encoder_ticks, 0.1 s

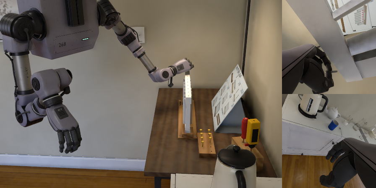R joints -3 3 139 0 -106 0, 369 -289 306, -13 -5 -99, 99 -1 -13, 44, tips 15 17 124, 23 76 125, 5 77 126, -13 77 121, -34 76 109. L joints -45 52 69 -59 -75 82, 134 805 270, -34 94 -3, -88 -33 -34, 0, tips 15 -39 108, 21 -51 110, 5 -44 68, -12 -41 61, -27 -38 55. Torso joints 673. Base. Camera 1177 -817 853, -62 69 -37, 76 65 -3
2014,2086,3625,2052,842,2053,44,15,17,124,23,76,125,5,77,126,-13,77,121,-34,76,109,1541,2642,2829,1381,1194,2981,0,15,-39,108,21,-51,110,5,-44,68,-12,-41,61,-27,-38,55,673,0,0,2048

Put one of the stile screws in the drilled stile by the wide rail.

2014,2086,3625,2052,842,2053,44,15,17,124,23,77,125,5,78,126,-14,77,121,-34,76,109,1558,2632,2810,1353,1202,2943,0,16,-42,107,21,-48,107,5,-44,68,-11,-41,61,-27,-39,55,673,0,0,2048
